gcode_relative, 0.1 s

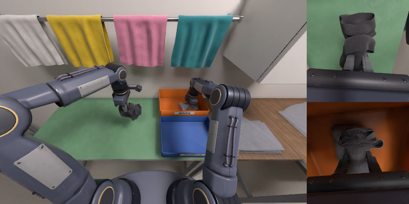R 594 -274 24, 0 0 -100, -100 0 0, 39. L 434 154 188, 0 0 -100, -100 10 0, 14. Base. Head 0 45. Camera 54 0 622, 71 0 -71, 0 -100 0

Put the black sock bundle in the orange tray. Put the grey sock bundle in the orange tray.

T1 G91 G1 X0.0 Y0.0 Z0.0 A0.0 B0.0 C0.0 S44.6
T2 G91 G1 X0.0 Y0.0 Z0.0 A0.0 B0.0 C0.0 S8.5
